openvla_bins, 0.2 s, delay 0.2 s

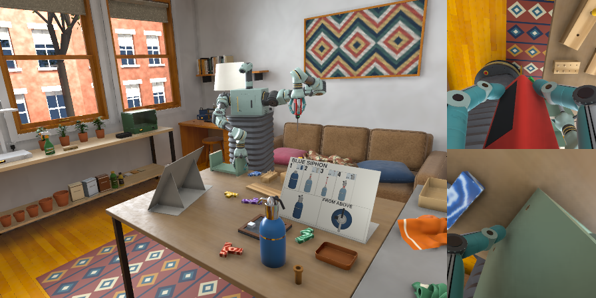R 121 132 2046, 3 95 31, -86 -13 49, 43, tips 0 -30 146, 27 15 146, -25 13 146. L 489 -242 1898, 8 97 24, -13 25 -96, 38, tips 0 24 144, 18 -21 145, -30 -3 144. Base. Camera 705, -7 -96 -26

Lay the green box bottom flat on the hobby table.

128 124 129 132 128 132 76 128 126 128 128 128 128 128 129 128 128 128 128 128 128 128 41 128 128 128 128 128 128 128 128 128 128 128 128
